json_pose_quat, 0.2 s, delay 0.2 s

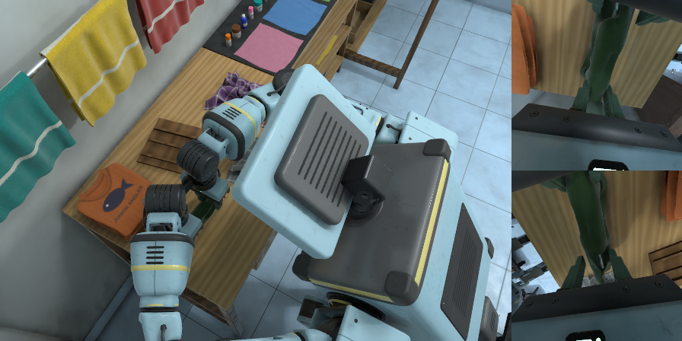R 511 53 894, 0 0 -100, 100 -10 0, 44. L 525 162 894, 0 0 -100, -100 10 0, 25. Base. Camera 217 372 1811, 21 -43 -88, -91 -41 -2
{"right": {"position": [0.511, 0.053, 0.894], "rotation": [0.001, -0.740, -0.672, 0.001], "gripper": 0.044}, "left": {"position": [0.525, 0.162, 0.894], "rotation": [0.000, -0.672, 0.740, -0.001], "gripper": 0.025}, "base": [0.000, 0.000, 0.000]}

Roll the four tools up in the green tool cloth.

{"right": {"position": [0.510, 0.053, 0.894], "rotation": [0.001, -0.740, -0.673, 0.001]}, "left": {"rotation": [0.000, -0.672, 0.740, -0.002], "gripper": 0.021}}
